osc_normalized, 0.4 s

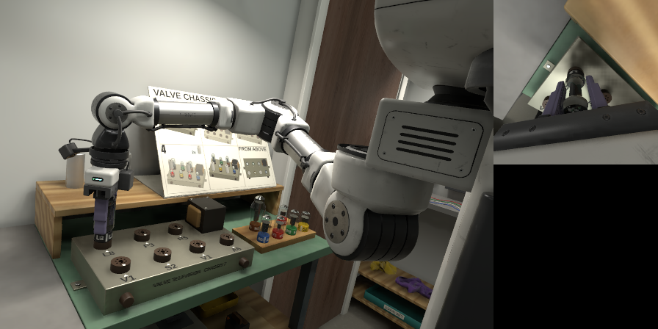R 687 148 100, 0 0 -100, 68 -74 0, 36. Base. Camera 142 474 385, 56 -80 -20, -79 -59 16

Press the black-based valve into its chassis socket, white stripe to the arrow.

[0.001, -0.002, 0.000, -0.001, 0.005, 0.001, 0.09, 0.000, 0.000, 0.000]
